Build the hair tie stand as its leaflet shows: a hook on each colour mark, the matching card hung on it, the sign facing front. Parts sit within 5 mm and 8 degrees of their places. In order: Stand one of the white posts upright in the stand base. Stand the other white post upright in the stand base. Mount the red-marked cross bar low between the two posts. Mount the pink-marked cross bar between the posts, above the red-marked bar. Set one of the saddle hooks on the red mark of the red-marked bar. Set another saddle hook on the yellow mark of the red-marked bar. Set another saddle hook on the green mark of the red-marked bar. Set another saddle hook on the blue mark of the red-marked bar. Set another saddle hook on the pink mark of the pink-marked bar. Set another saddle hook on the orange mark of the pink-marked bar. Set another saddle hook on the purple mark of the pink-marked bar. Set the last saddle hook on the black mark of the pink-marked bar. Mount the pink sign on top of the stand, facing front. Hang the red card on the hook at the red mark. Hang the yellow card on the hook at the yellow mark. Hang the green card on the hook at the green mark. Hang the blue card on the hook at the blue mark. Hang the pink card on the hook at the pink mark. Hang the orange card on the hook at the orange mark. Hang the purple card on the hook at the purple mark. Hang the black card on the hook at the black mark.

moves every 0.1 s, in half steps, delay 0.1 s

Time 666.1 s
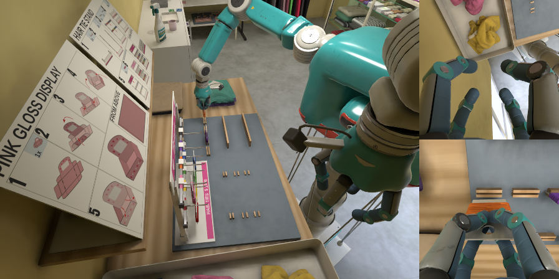C546 R485686483500600500436500423000t500494624i507500623m500507623r492500623e527577503 L543578294500600500444500583042t500528623i528500623m500472623r472500623e610550282

hold
hold
R507494482
R515486462500500502500
R522478440499500504500
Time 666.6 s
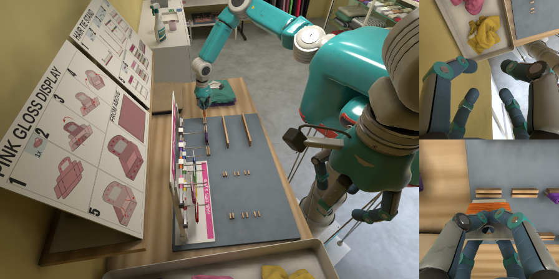C546 R485686481501600500436500423000t500494624i507500623m500507623r492500623e527577503 L543578294500600500444500583042t500528623i528500623m500472623r472500623e610550282

R529474425499502506500
R531470412501502506500
R530468406499500506500
R527468405499500506500
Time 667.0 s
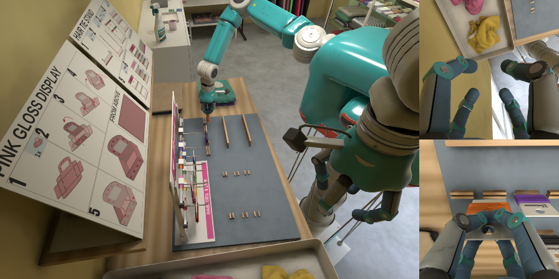C546 R491681466497600500436498423000t500494624i507500623m500507623r492500623e527575503 L543578294500600500444500583042t500528623i528500623m500472623r472500623e610550282

R525466403499500506500
R521466404499500504500
R519466404499500504500e461506459
R517466403499502506500t500513492i483499489m500483490r515499491
